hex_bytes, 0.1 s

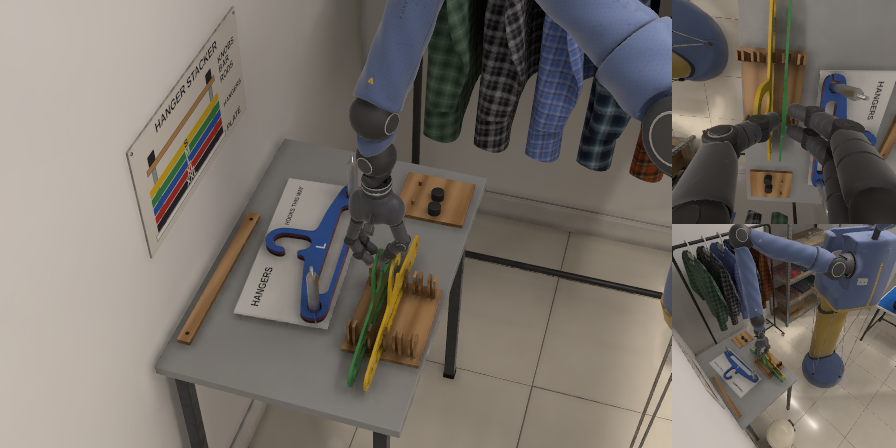R 35 1518 1435, 1 100 0, -95 0 30, 8, tips 0 -16 177, 15 14 178, -15 14 178. Base. Camera 2504, -2 71 71, 100 3 0

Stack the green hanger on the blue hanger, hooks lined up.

800800800800800800F9C80081080880079E7D28007A67DB800800800
